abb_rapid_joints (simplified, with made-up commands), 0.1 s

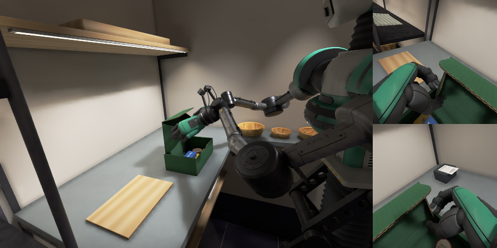R joints 35 47 -41 120 4 -89 130, 551 -231 176, 69 26 -67, 34 -94 -1, 25, tips 15 28 124, 24 71 126, 6 65 125, -10 41 66, -22 40 58. L joints 58 10 -68 93 -1 -90 134, 574 -67 173, 59 -45 -67, -60 -80 0, 23, tips 15 -29 124, 24 -67 125, 7 -66 125, -10 -40 65, -21 -39 59. Torso joints 356. Base. Camera 315 600 441, 30 -91 -30, -95 -29 -8
T_ROB_R: MoveAbsJ [35.0,46.7,-40.7,119.9,4.0,-89.3,130.1], v10, fine, tool0;
T_ROB_R: g_MoveTo 25.0;
T_ROB_R: Set_thumb [15.1,28.1,124.3];
T_ROB_R: Set_index [24.3,70.9,125.5];
T_ROB_R: Set_middle [6.4,65.3,125.3];
T_ROB_R: Set_ring [-10.1,40.5,65.7];
T_ROB_R: Set_little [-21.6,39.8,58.5];
T_ROB_L: MoveAbsJ [57.5,9.6,-67.9,93.2,-0.6,-90.1,134.1], v10, fine, tool0;
T_ROB_L: g_MoveTo 22.8;
T_ROB_L: Set_thumb [15.5,-28.7,123.9];
T_ROB_L: Set_index [23.8,-67.2,125.1];
T_ROB_L: Set_middle [6.5,-65.8,124.9];
T_ROB_L: Set_ring [-9.9,-40.1,65.2];
T_ROB_L: Set_little [-20.8,-38.6,59.1];
Set_torso [355.8];
Set_base [0.0,0.0,0.0];

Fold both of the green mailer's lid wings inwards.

T_ROB_R: MoveAbsJ [34.6,47.6,-39.9,121.5,4.7,-90.1,129.9], v80, fine, tool0;
T_ROB_R: g_MoveTo 32.8;
T_ROB_R: Set_thumb [15.1,20.6,124.3];
T_ROB_R: Set_index [23.2,71.9,125.6];
T_ROB_R: Set_middle [6.4,73.3,125.3];
T_ROB_R: Set_ring [-10.1,40.5,65.6];
T_ROB_R: Set_little [-21.0,39.9,58.8];
T_ROB_L: MoveAbsJ [57.5,10.3,-67.4,95.1,-0.3,-91.2,133.6], v80, fine, tool0;
T_ROB_L: g_MoveTo 31.7;
T_ROB_L: Set_thumb [15.5,-20.7,124.4];
T_ROB_L: Set_index [23.8,-70.2,124.5];
T_ROB_L: Set_middle [6.5,-73.3,125.4];
T_ROB_L: Set_ring [-9.9,-40.2,65.4];
T_ROB_L: Set_little [-21.0,-38.9,59.9];
Set_base [0.1,0.0,0.0];
